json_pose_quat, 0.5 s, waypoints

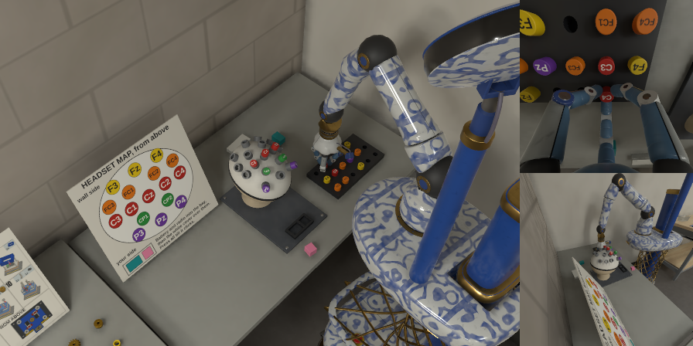R 464 -15 775, 0 0 -100, 38 93 0, 15, tips 0 -15 146, 13 8 146, -14 8 146. Base. Camera -400 913 2331, 49 -37 -79, -61 -79 -1
{"arm": {"position": [0.464, -0.015, 0.775], "rotation": [0.000, -0.193, -0.981, -0.001], "gripper": 0.015, "thumb": [0.000, -0.015, 0.146], "index": [0.013, 0.008, 0.146], "middle": [-0.014, 0.008, 0.146]}, "base": [0.000, 0.000, 0.000]}

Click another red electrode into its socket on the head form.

{"arm": {"position": [0.466, -0.006, 0.840], "rotation": [0.010, -0.193, -0.979, -0.069], "gripper": 0.000, "thumb": [0.000, 0.003, 0.135], "index": [-0.010, -0.006, 0.129], "middle": [0.010, -0.006, 0.130]}}
